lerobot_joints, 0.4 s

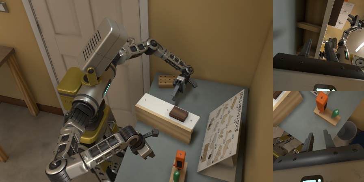R joints 139 73 -123 124 -72 70 3, 395 -240 314, 30 30 -91, 71 -71 0, 31. L joints 66 58 -104 59 -9 93 -38, 402 281 121, -21 -96 -20, -7 -19 98, 40. Torso joints 469. Base. Camera 598 -909 1445, -24 65 -73, 96 29 -5
{"right_j1.pos": 138.5, "right_j2.pos": 73.0, "right_j3.pos": -122.6, "right_j4.pos": 123.9, "right_j5.pos": -72.4, "right_j6.pos": 69.6, "right_j7.pos": 2.8, "right_grip.pos": 28, "left_j1.pos": 66.3, "left_j2.pos": 57.7, "left_j3.pos": -103.5, "left_j4.pos": 59.1, "left_j5.pos": -9.5, "left_j6.pos": 92.6, "left_j7.pos": -38.1, "left_grip.pos": 36, "t1.pos": 469.0, "forward.pos": 0.0, "left.pos": 0.0, "turn_left.pos": 0.0}

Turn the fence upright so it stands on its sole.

{"right_j1.pos": 138.5, "right_j2.pos": 73.6, "right_j3.pos": -122.5, "right_j4.pos": 123.7, "right_j5.pos": -72.4, "right_j6.pos": 70.2, "right_j7.pos": 2.1, "right_grip.pos": 28, "left_j1.pos": 60.9, "left_j2.pos": 51.5, "left_j3.pos": -101.6, "left_j4.pos": 54.6, "left_j5.pos": -3.5, "left_j6.pos": 100.5, "left_j7.pos": -39.1, "left_grip.pos": 36, "t1.pos": 469.1, "forward.pos": 0.0, "left.pos": 0.1, "turn_left.pos": 0.0}
